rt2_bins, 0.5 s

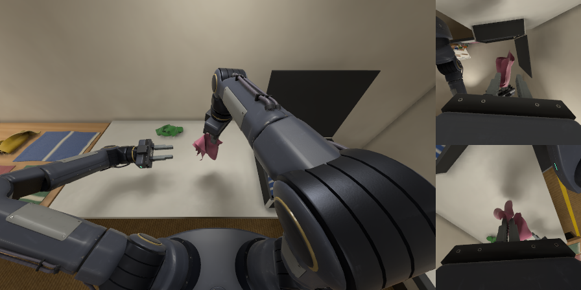R 414 14 302, 10 18 -98, -87 50 0, 3. L 426 201 213, 13 -99 -5, 97 12 23, 33. Base. Head 0 49. Camera 50 2 687, 66 0 -75, 0 -100 0

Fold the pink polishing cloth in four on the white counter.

0 128 128 128 128 128 128 255 129 122 130 126 172 134 185 128 128 128 128 128
